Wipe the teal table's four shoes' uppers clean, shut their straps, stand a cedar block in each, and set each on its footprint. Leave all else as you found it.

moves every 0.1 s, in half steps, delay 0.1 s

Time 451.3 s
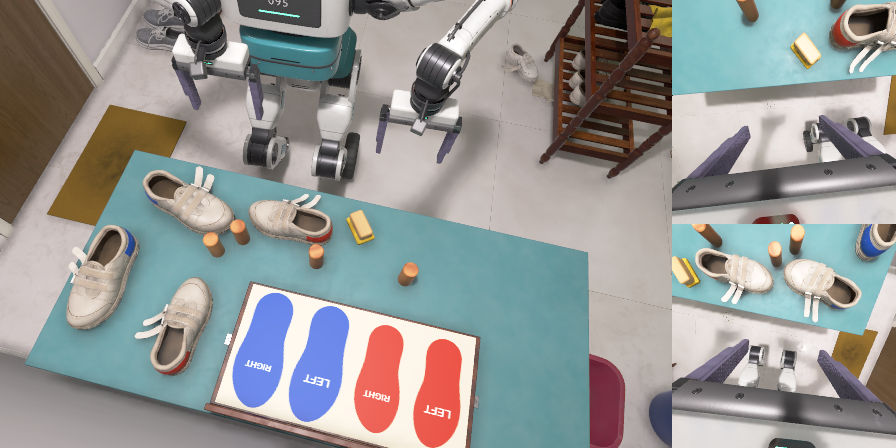C566 R450691402500600500402500520128e393637450 L550708385500600500402500519128e594640447

hold
R500496500 L500496500
R500484500e500484500 L500484500e500484500
R500468500e500466500 L500468500e500468500
R500456500e500458500 L500456500e500456500
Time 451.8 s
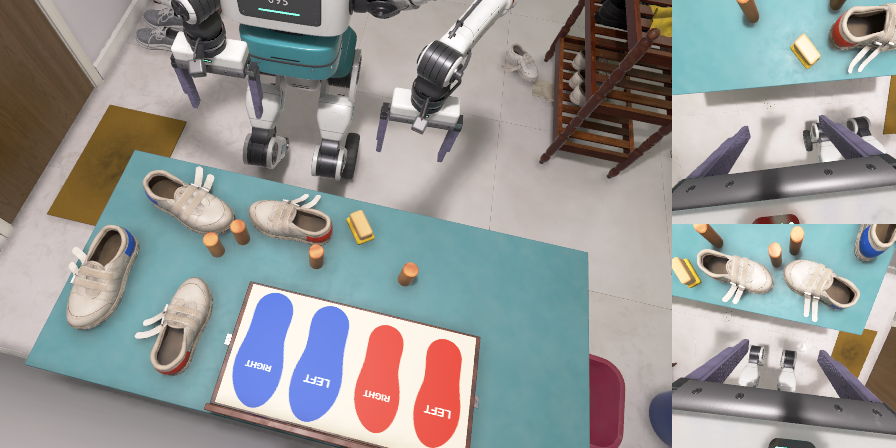C566 R450688402500600500402500520128e394635450 L550705385500600500402500519128e594639447

R500448500e502456501 L500448500e497454501
R500450500e502456501 L500450500e497456501
R500456500e502458501 L500456500e500458500
R500462500e500460500 L500462500e500460500
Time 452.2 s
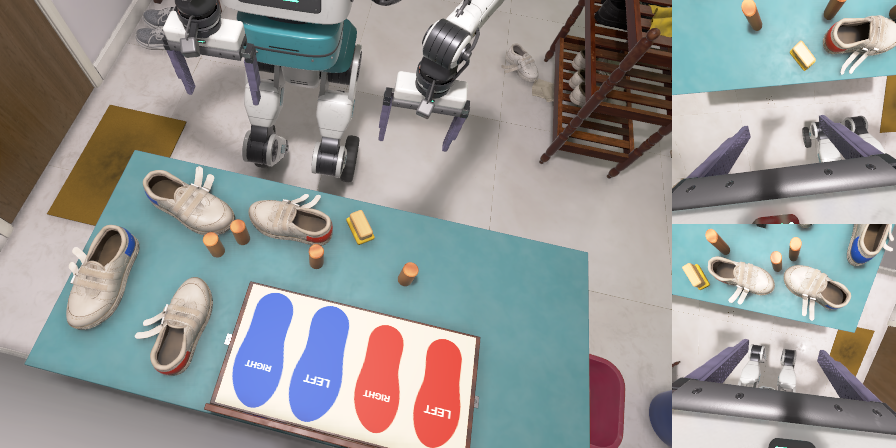C566 R450678403500600500402500520128e394626451 L550694385500600500402500519128e593629447

R500462500e500460500 L500462500e500460500
R500462500e500460500 L500462500e500460500
R500460500e500460500 L500460500e500460500
R500462500e498462499 L500462500e501462498
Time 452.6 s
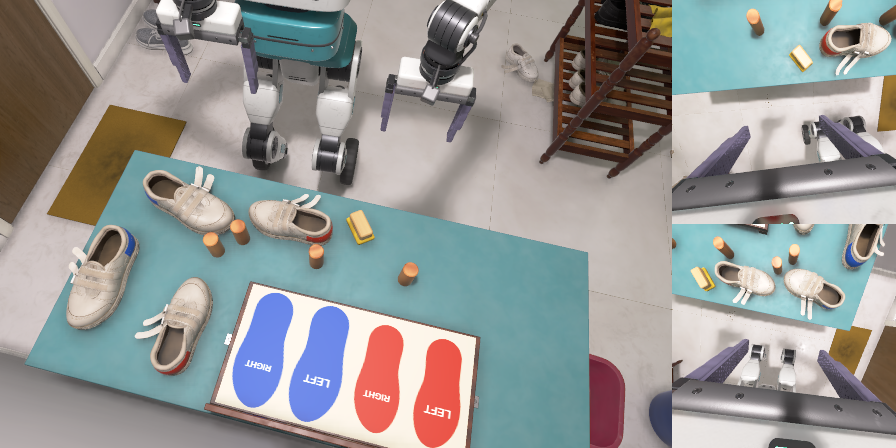C566 R450669402500600500402500520128e394617451 L550686385500600500402500519128e593620447

R500472500e497464498 L500472500e503464499
R500486500e497476498 L500486500e503478499
hold
hold
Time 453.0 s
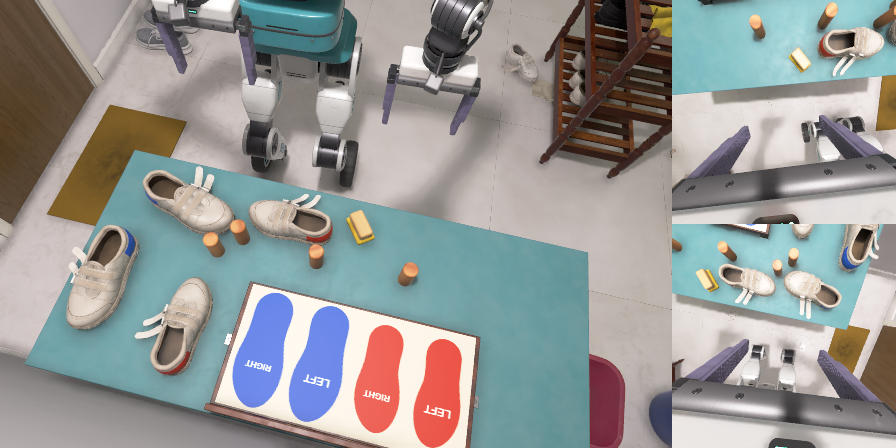C566 R450664403500600500402500520128e394610450 L550681385500600500402500519128e594613447

L500500500
hold
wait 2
L506498501500498500500
L513496501499494502500
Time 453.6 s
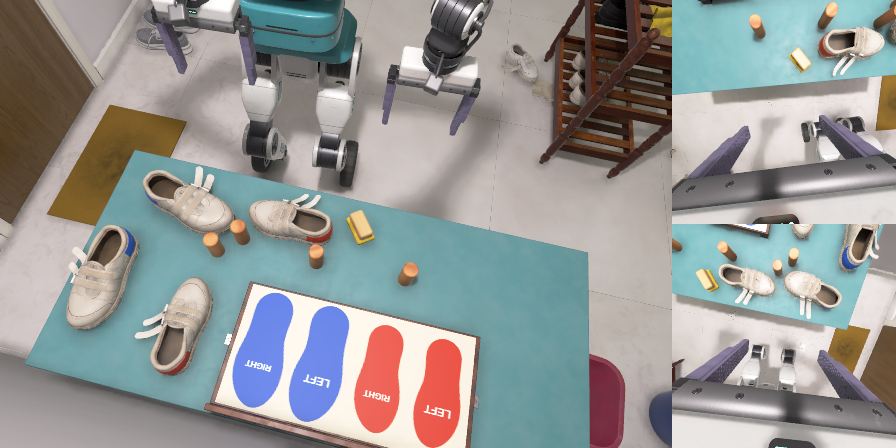C566 R450664402500600500402500520128e394610450 L550681385500600500402500519128e594613447

R500500500 L523496499499490502500
L531496501499486502500e513502518
L537494503500484504500e516502525
L543494506500482504500e521508528
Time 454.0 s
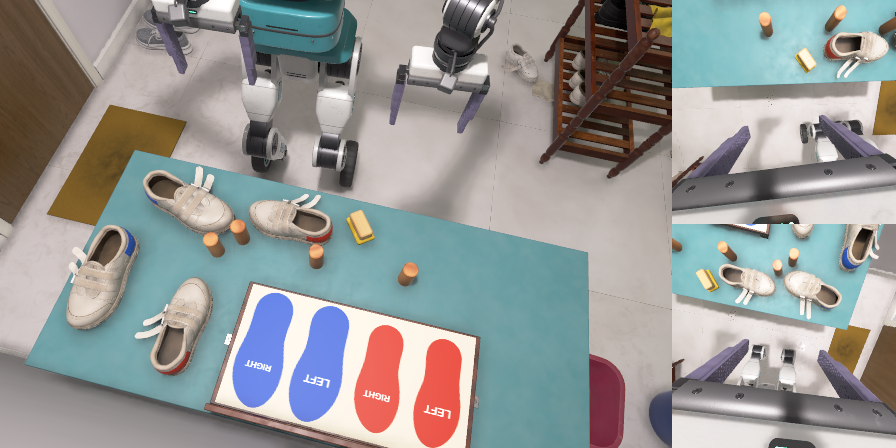C566 R450664402500600500402500520128e394610450 L555680386499600499401499513128e596614449

L549498507499478506500e523512529
L551500510501476507500e525516533
L554502514502474508500e527520534
L556506515503474511500e529526534
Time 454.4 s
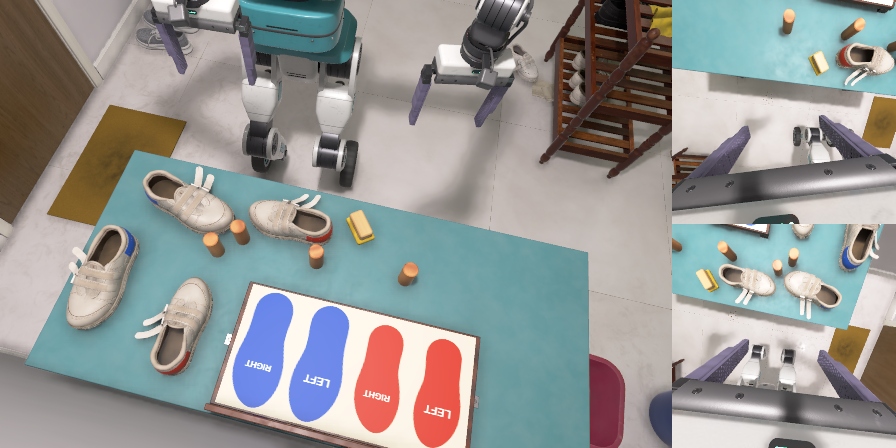C566 R450664402500600500402500520128e393610450 L565679387493600498400493497128e602617456

L553512516504474514500e529532534
L547520519506472515500e528538532
L541526521507472516500e527542529
L534530521508474518500e527548526
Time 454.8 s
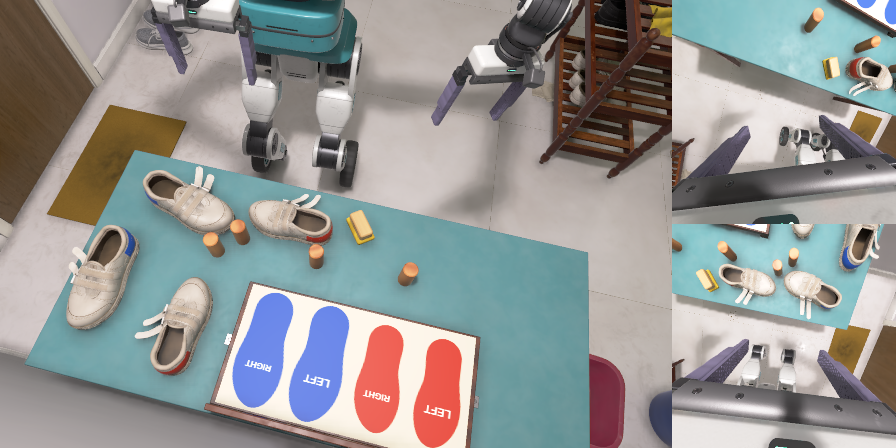C566 R450664402500600500402500520128e393610450 L576682391483599499404484476128e608624464

L523536520508476518500e524554523
L514542517510478519500
L501546514513482521500e515558506
L489548512515486522500e512562500
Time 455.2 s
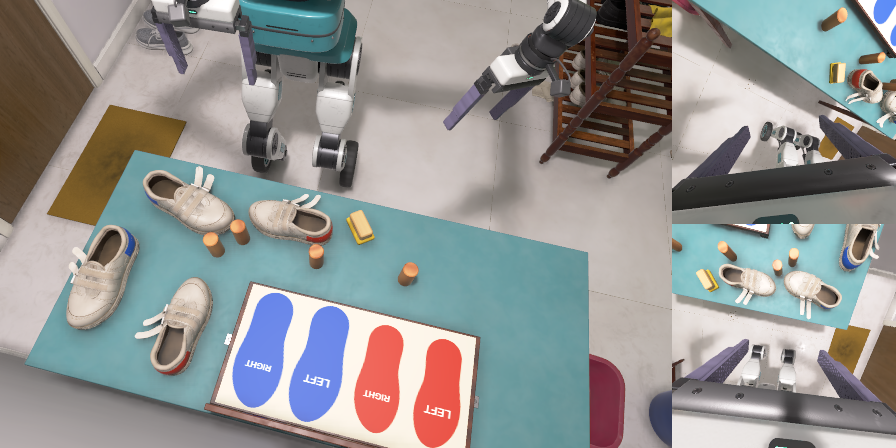C566 R450664403500600500402500520128e393610450 L582690395469595500414472458128e613636468

L477548508515490522500e508566486
L464546503516494520500e504564481
L453542499515496518500e498558471
Re500502500 L445538497516500516500e492554466
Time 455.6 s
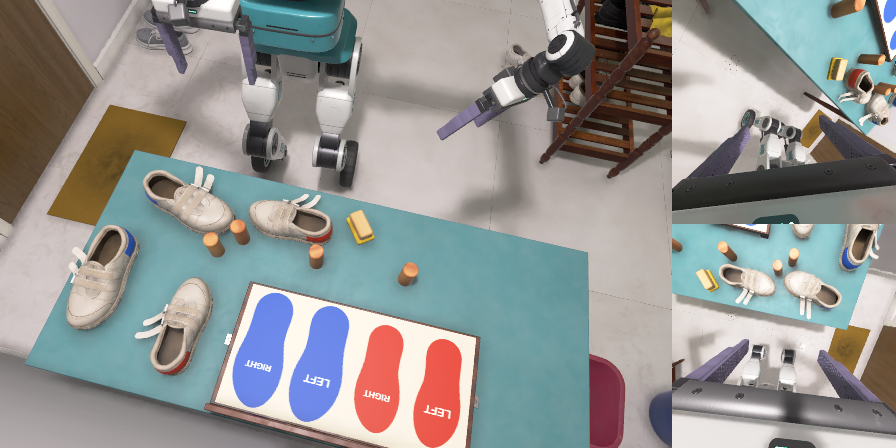C566 R450664403500600500402500520128e393610450 L577700397453588507423463447128e615650466

L439532494515504513500e487550454
L432526490515506511500e482540446
L430522490515508506500e478528442
L432512487512510502500e473520441
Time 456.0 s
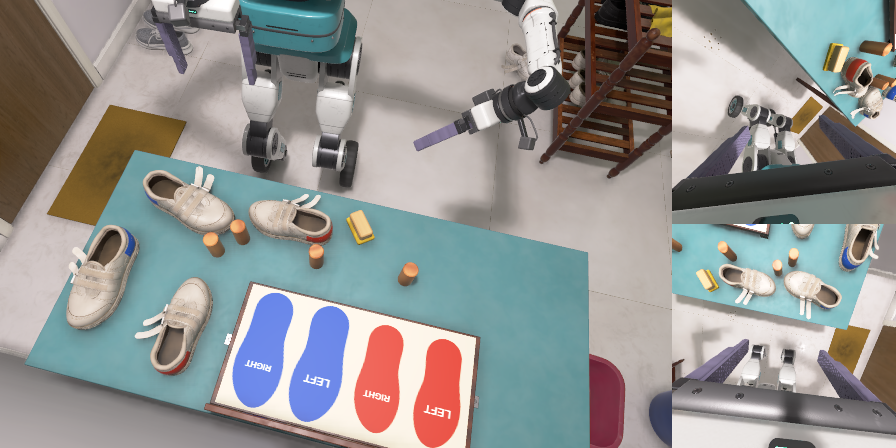C566 R450664402500600500402500520128e393610450 L564708395444581518426462444128e612660457

L434508483510512499500e469510437
L437508478508512493500e464502434
L440506469504512489500e457498430
L441506458498512483500e451490429
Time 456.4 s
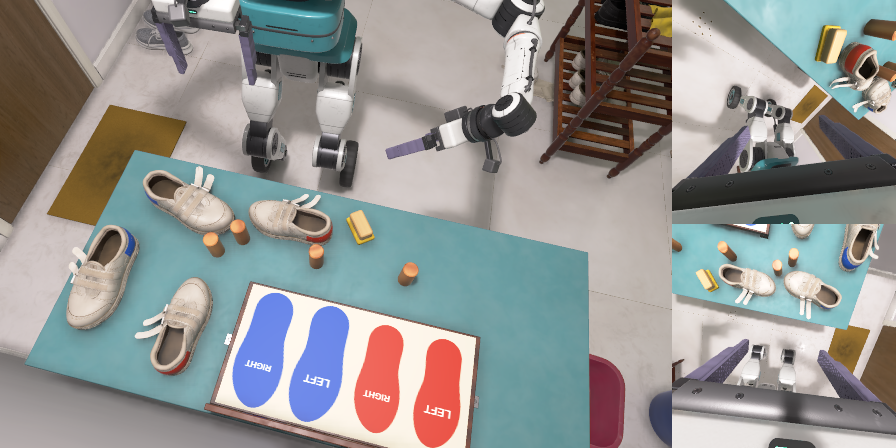C566 R450664402500600500402500520128e394610450 L550710392448580530421468447128e605663443

L443506445492510477500e444478428
L447504436487508474500e441470433
L454498431483506472500e439470441
L458494431481504473500e440470448
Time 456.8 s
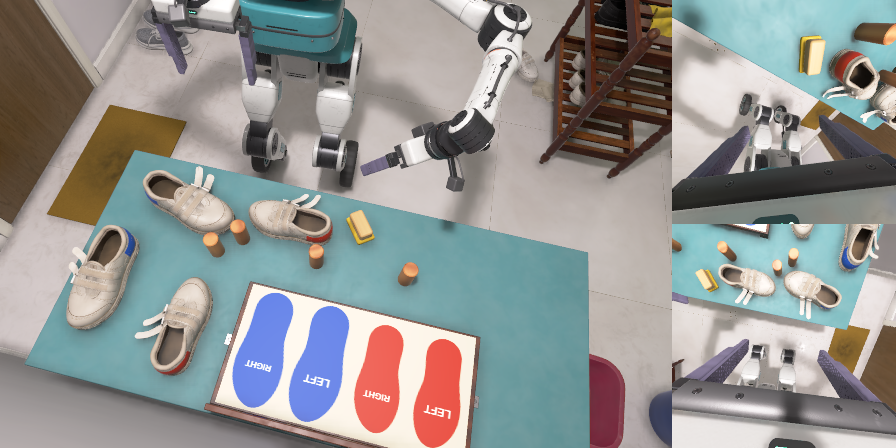C566 R450664402500600500402500520128e394610450 L537711380464588530413479455128e593659428

L464490434478504474500e445468460
L470486439479504477500e450470467
L474480444479502479500e455466475
L476478448479502481500
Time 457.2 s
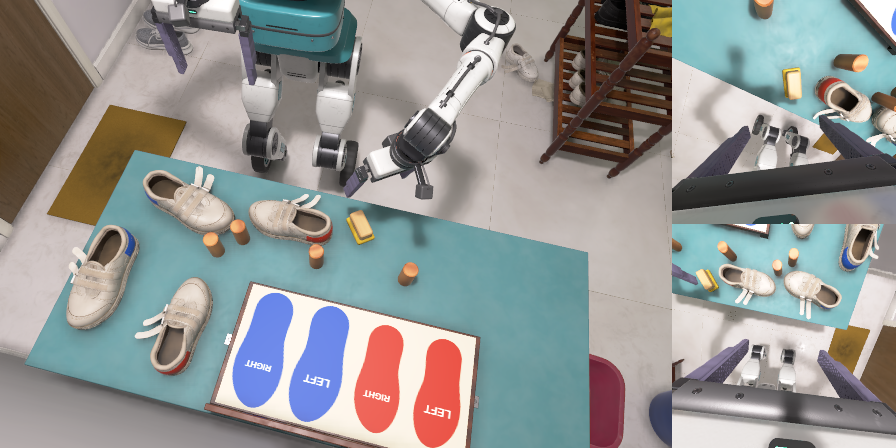C566 R450664402500600500402500520128e393609450 L529709366483597518409491461128e580652417

L482478455482502483500
L484480463485502487500
L488484473488500489500e474478490
L491486479491500492500
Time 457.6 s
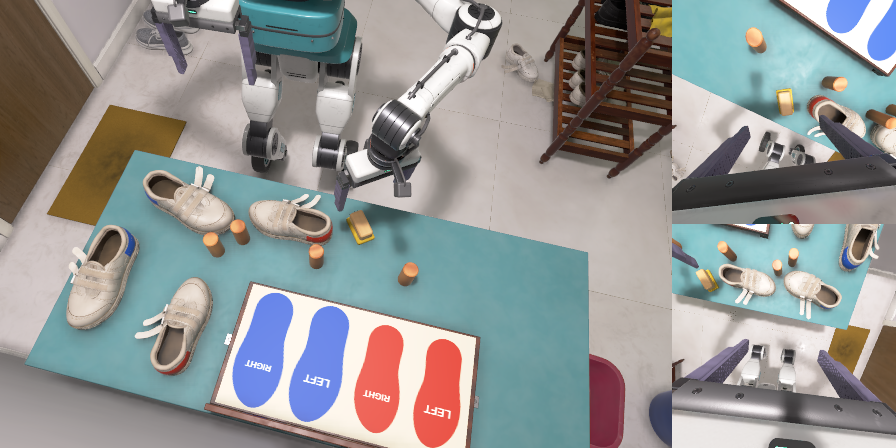C566 R450664402500600500402500520128e393610450 L525705357494600507407497462128e571647413

L494490485494500494500
L497496494497500498500
hold
hold
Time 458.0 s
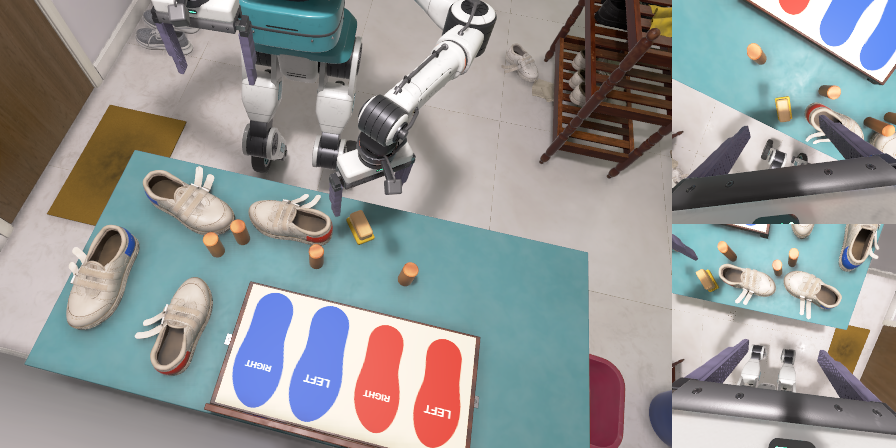C566 R450664402500600500402500520128e393610450 L523702353500600500407500463128e568644412

R495504497500516500500 L502520501
R490512494500536500471 L500546500500500500460
R482522488500560500500 L500578500500500500460
R476528482500582500500e493496508 L500596500500502500460
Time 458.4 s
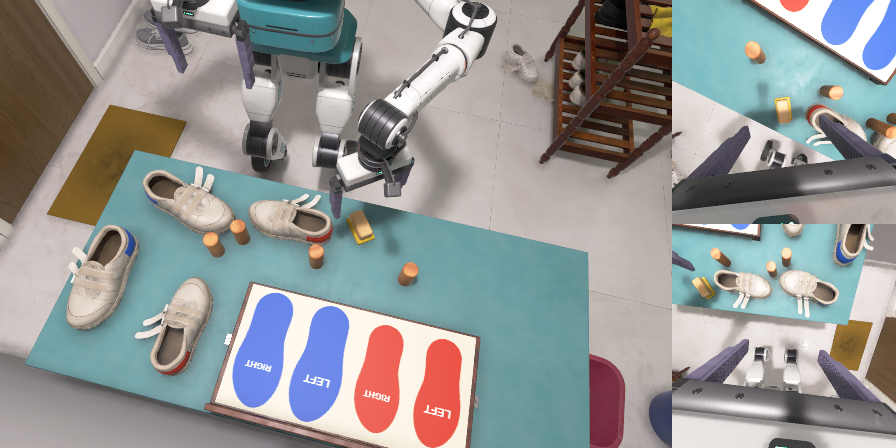C566 R449665402500600500405500532128e393610450 L524707353500600500407500462128e569646412

R474532481500594500500e494492510 L502582501500502500460
R471532482500598500500e493494508 L500552500498500499460
R471532482500598500500e494496506 L500522500498500499466
R471534482500598500500e497496505 L500506500500500500500
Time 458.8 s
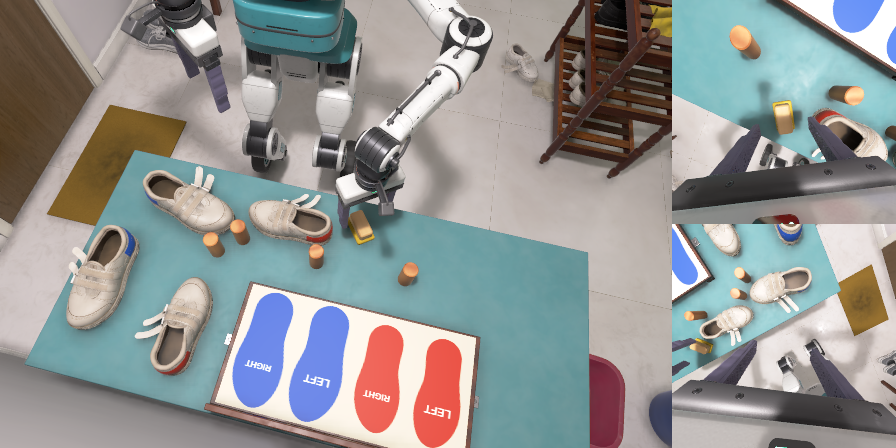C566 R443672398500600500446500584099e392609452 L524723353500600500407500463088e570654412

R474534481500600500500
R472532480500600500500 L500500500
R472532480499598502500
R471532482499598502500e503494502
